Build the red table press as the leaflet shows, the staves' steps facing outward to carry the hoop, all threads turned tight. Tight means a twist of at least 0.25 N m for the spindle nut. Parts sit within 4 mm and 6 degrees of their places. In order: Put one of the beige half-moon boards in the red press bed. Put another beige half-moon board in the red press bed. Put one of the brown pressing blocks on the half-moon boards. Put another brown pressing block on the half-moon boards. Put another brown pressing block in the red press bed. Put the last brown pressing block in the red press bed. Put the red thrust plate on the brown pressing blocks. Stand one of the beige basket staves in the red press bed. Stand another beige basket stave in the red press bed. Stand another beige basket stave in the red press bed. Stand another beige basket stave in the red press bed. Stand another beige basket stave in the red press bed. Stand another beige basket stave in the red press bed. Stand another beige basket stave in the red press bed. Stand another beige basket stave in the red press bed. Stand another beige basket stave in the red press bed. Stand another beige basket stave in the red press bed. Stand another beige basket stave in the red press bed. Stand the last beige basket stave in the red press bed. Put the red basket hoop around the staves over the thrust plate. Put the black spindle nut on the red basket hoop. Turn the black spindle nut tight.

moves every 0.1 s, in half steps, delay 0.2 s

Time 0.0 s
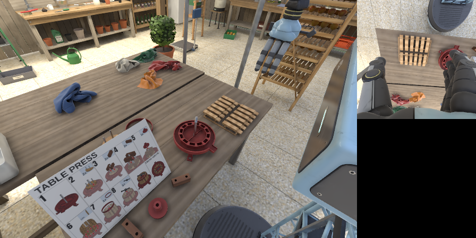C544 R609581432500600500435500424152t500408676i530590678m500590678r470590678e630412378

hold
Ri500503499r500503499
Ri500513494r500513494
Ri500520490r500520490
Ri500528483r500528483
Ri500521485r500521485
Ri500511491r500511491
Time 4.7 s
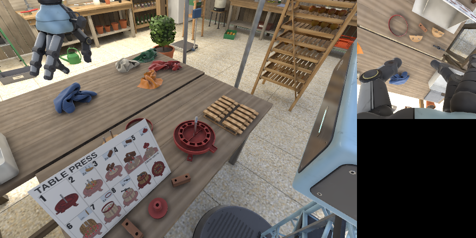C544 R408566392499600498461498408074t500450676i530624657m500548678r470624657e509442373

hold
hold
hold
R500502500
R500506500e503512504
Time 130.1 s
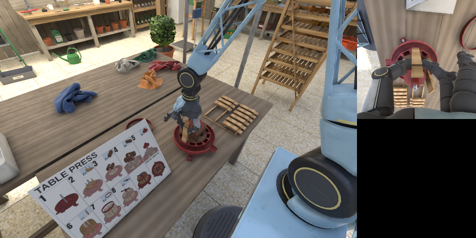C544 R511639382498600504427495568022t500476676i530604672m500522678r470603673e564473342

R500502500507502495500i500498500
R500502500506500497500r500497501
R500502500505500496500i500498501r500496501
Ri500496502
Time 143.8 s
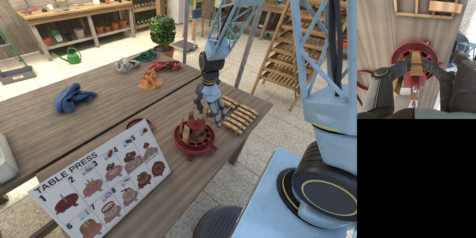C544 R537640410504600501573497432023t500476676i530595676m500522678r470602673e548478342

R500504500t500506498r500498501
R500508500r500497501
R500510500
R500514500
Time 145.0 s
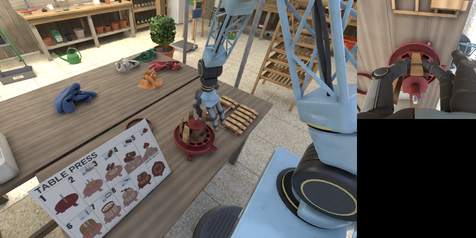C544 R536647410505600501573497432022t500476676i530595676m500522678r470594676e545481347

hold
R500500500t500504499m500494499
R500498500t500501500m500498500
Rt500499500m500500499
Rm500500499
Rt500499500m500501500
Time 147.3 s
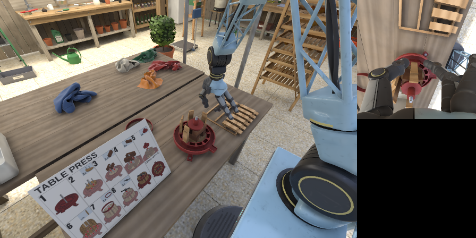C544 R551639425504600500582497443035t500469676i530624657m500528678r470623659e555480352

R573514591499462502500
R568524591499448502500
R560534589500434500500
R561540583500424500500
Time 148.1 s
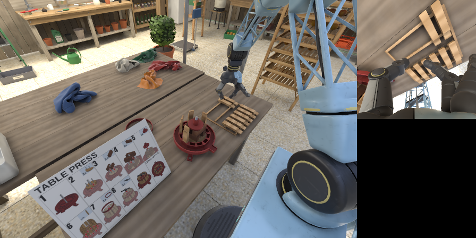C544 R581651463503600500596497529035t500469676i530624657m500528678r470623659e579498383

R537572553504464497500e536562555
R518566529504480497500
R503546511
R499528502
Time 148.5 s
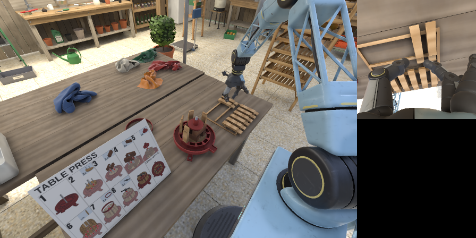C544 R590667475504600502582496557036t500469676i530624657m500528678r470623659e588511395

R498512499
R498504499
hold
hold
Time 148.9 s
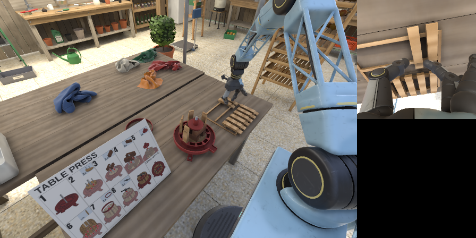C544 R590670475504600503583495556036t500469676i530624657m500528678r470623659e588513397

hold
R501512498
R501524498
R500524500
R498514499
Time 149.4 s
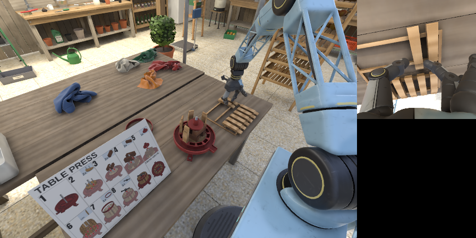C544 R590672475504600502583495556036t500469676i530624657m500528678r470623659e588515398

R494506494
R488502489
R487500486
R489500487
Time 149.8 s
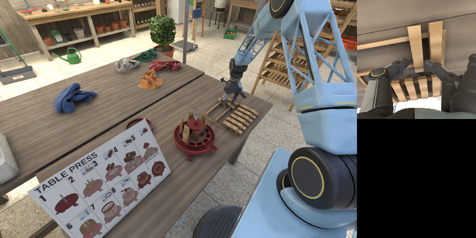C544 R589674474504600503583495556036t500469676i530624657m500528678r470623659e587516399

R496504495
R502510501
R503514502
R502512501
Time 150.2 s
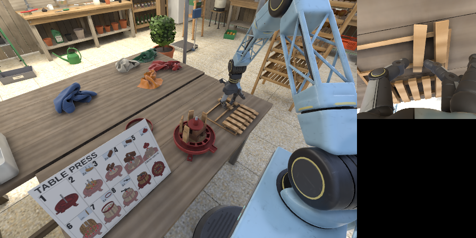C544 R588676473504600503583495556036t500469676i530624657m500528678r470623659e586516399

hold
R500502500
hold
hold
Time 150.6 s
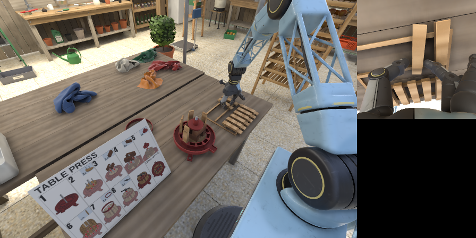C544 R588677473504600503583495556036t500469676i530624657m500528678r470623659e586517400

Rt500504500m500497500r500502498
Rt500505500m500496500
Rt500505500m500496500
Rt500505500m500496500
Rt500505500m500496500
Rm500496500
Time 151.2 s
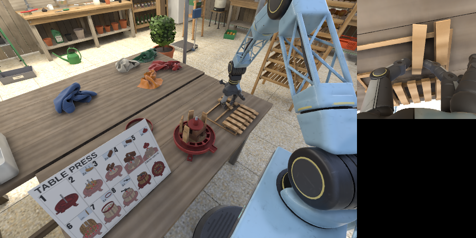C544 R588677473504600503583495556027t500474676i530624657m500525678r470622659e586517400

Rt500501500i500499501m500499500r500502498
Rt500500499i500498502r500501499
R501490503504500505500i500497503
R502472508513498510500r500501499
R502452513522498514500i500498502
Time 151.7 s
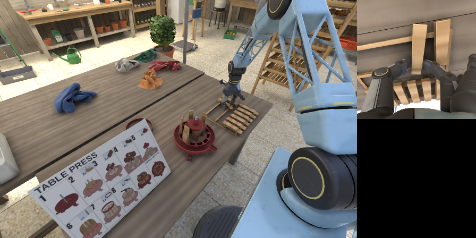C544 R588676473503600504583495556025t500475676i530623659m500524678r470621660e587516399

R497438514526498519500
R487438518526498519500m500499499
R485444523524500518500t500501500i500501499m500498499
R482452524518500513500
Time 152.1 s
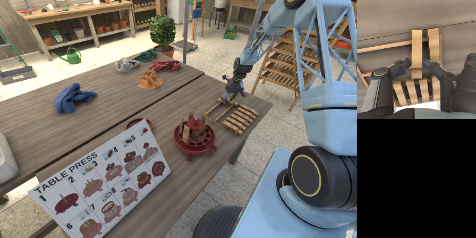C544 R588666476493598519582495557025t500475676i530621660m500524678r470620661e600506391

R486462520
R490464510501496503500i500499500
R493458496497492501500
R496450470491478495500i500499501
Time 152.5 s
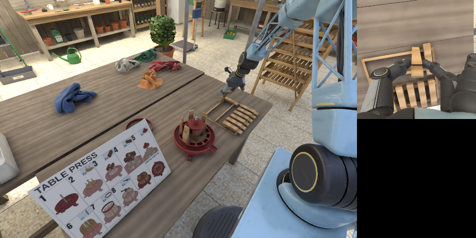C544 R584656481486595529582495557025t500475676i530622659m500524678r470620661e605502387

R485448441484456488500
R474448419479438484500e504462461
R471452401480424479500
R463462390482416479500
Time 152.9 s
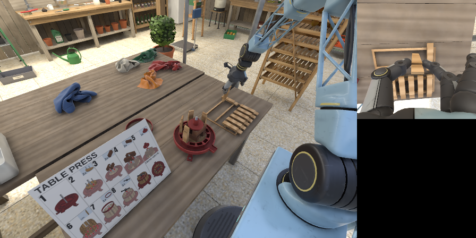C544 R581644470486598515561496579025t500475676i530621660m500524678r470620661e605494379

R451472387487412479500
R445480389492410482500
R442486387495408488500
R442488387497408494500e497468452
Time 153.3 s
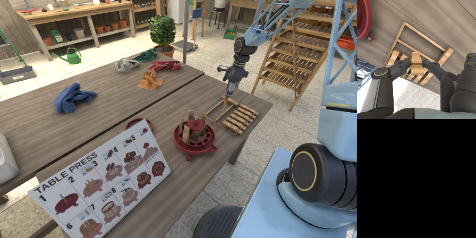C544 R573638448496600503508498600025t500475676i530620661m500524678r470620661e600485369

R447486385497410496500e504468447
R453480384498412499500e507466439
R457474381497414501500e506464432
R458472382497416501500e505464430
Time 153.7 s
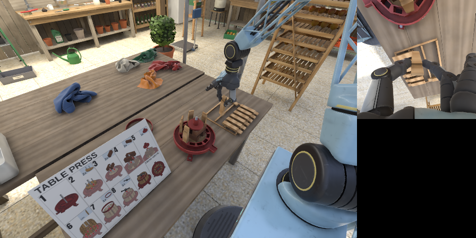C544 R561635424500600501443499582025t500475676i530620661m500524678r470620661e600477356

R456474386497416501500e503468430
R447482390499418502500e497476443
R433492396498420503500
R422506410497428505500
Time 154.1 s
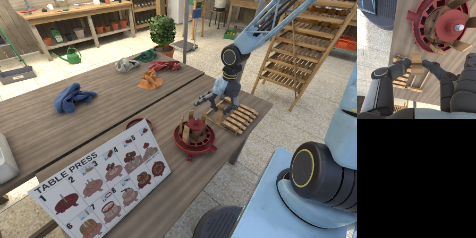C544 R552629399500600501405499532025t500475676i530620661m500524678r470620661e599470341

R418522426497438505500
R427530445495452504500
R443532466496468503500
R466532483498482503500
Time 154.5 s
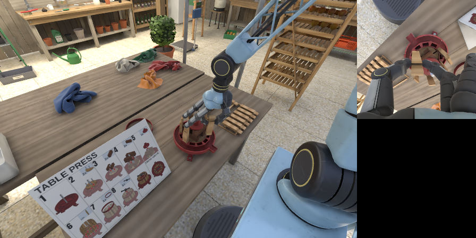C544 R536632381497600500402497481025t500475676i530620661m500524678r470620661e595471343

R486528492
R497518498
R500510500
R500504500
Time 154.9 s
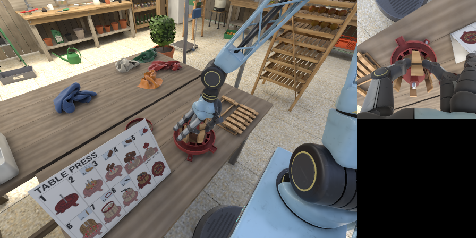C544 R529638377496600499405496470025t500475676i530620661m500524678r470620661e592474351

hold
hold
R500500500t500504499i500499501m500495498r500502499
Rt500506498i500495504m500491497r500498502
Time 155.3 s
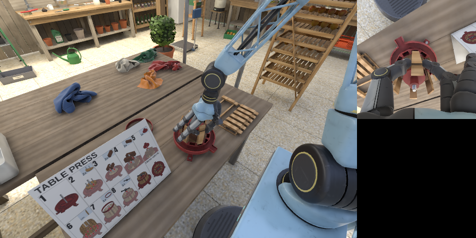C544 R529639377496600499405495470025t500475676i530620661m500524678r470620661e592474351

Ri500492506r500494505
Ri500492506r500492506
Ri500492506r500492506
Ri500492505r500494504
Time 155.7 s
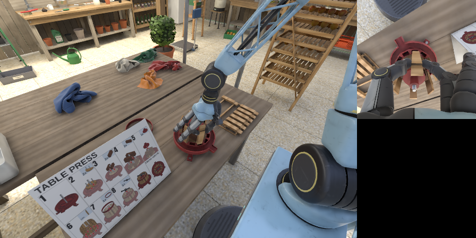C544 R529639377496600499405495470023t500476675i530614666m500522677r470615665e592474351

Rr500493504
R501500503498500499500
R501502503497502498500i500495503r500494504
R500504504497502498500i500494503r500493504
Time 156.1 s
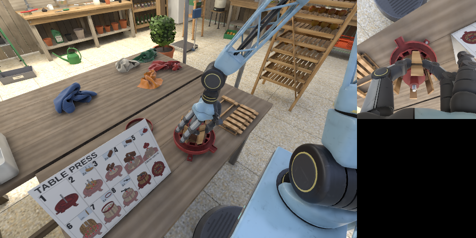C544 R529639377496600498405495470023t500476675i530605671m500522677r470606671e592474352

R500504504
R501502503498500499500i500496502r500498501
Ri500496502r500498501
R502502501498502499500
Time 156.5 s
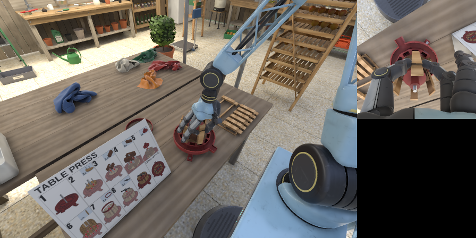C544 R530640378497600496404496471023t500476675i530599674m500522677r470600674e592476354

R500504500
R500504500
R500504500
R500506500
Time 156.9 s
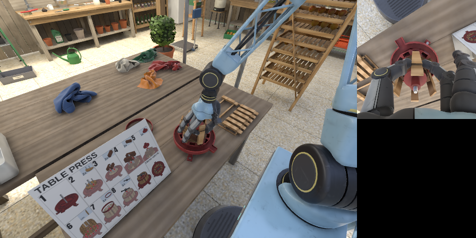C544 R530640378497600495404496472023t500476675i530597676m500522677r470599675e592476355

R500510500
R500516500
R500518500
R500520500
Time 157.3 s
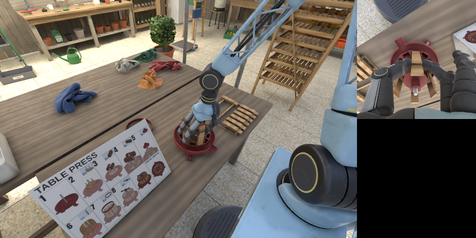C544 R530643378497600495404496472023t500476675i530596676m500522677r470599675e591477357

R501518498
R500514500
R500510500e499506511
hold
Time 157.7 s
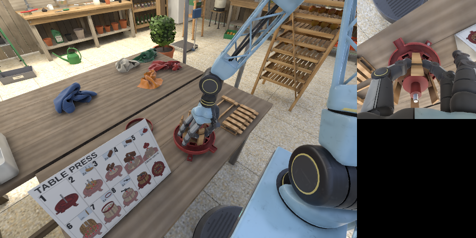C544 R530647378497600495404496472023t500476675i530596676m500522677r470599675e589479360

hold
R500500500t500504499i500499500m500494498r500499500
R500498500t500501500m500498500
Rt500499500i500501500m500501500r500501500
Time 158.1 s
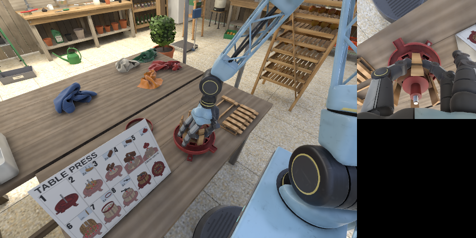C544 R530647378497600495404496472022t500477675i530596676m500522677r470598675e589480361

Ri500501500r500501500
Rt500499500
Rt500499500m500501500
R500490500t500497500m500503500
R500480500t500496500m500503500
R500462500t500496500i500505497r500505497
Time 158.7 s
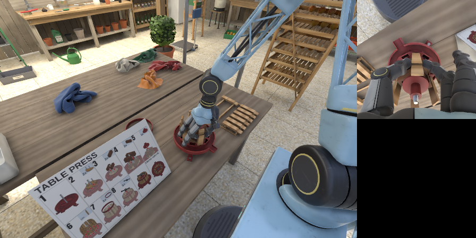C544 R530647378497600495404496472027t500475676i530597676m500524678r470599675e590479360

R500454500t500497500i500515491r500513492
R500468500t500498500i500520487m500501500r500515491
Ri500516489r500515490
R499500502t500499500i500513490m500501500r500511491
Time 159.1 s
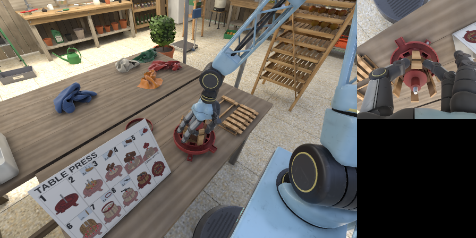C544 R530639378497600496404496472033t500471676i530606671m500527678r470607670e593475354

Ri500509493r500507494
R500498500r500505496
R499488511500506500500i500504497r500507494
R495472525501514498500r500507493
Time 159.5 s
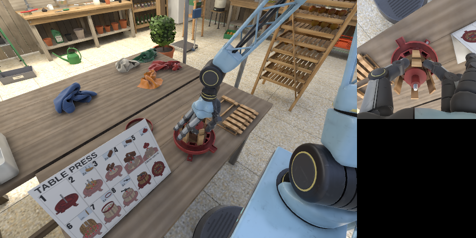C544 R530638378497600495404496472035t500470676i530622659m500528678r470618663e593475354

R493448549501526498500r500505496
R490428570503540499500
R498422589504552497500
R509430599502560497500e501492482
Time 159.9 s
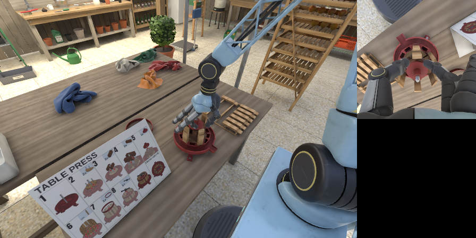C544 R528627389497600497400497491035t500469676i530625657m500528678r470624658e595472348

R531458604502570497500e503504506
R554488604502576497500e503510523
R572518596502578497500e504516537
R581538589502578497500e507522545
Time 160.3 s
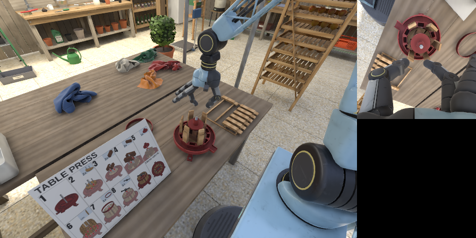C544 R533617408499600499406499535035t500469676i530625657m500528678r470625657e595472348

R585550585501578498500
R587556581501578498500
R585558582503580499500
R582556583504584497500
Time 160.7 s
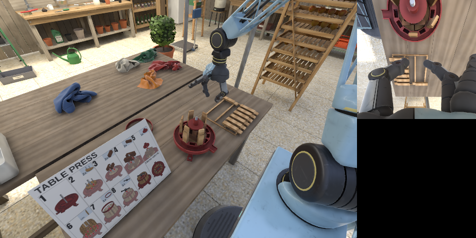C544 R550625427499600499442501581035t500469676i530625657m500528678r470625657e597478359

R581556585502586497500
R579554588503584499500e504546562
R578554590503580499500e506550563
R580554591504576497500e501552563
